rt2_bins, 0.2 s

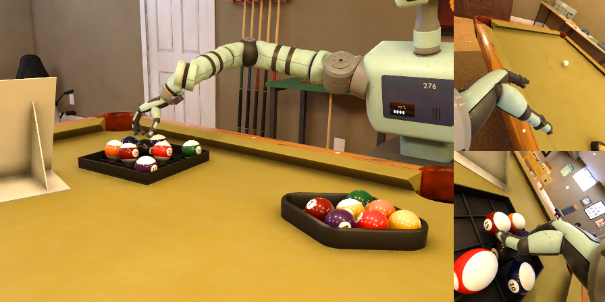R 565 -609 76, 3 -11 -99, 55 -83 11, 30, tips 66 21 90, 18 73 105, 3 56 105. L 244 471 273, 80 -38 -47, -22 -91 35, 81, tips 13 10 103, 18 -89 104, 3 -89 105. Base. Camera 1389 412 379, -73 -63 -27, -66 75 0

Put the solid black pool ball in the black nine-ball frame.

0 127 130 128 131 127 102 158 128 128 128 128 128 128 128 128 128 128 128 128 128 128 128 0 128 128 128 128 128 128 128 128 128 128 128 128
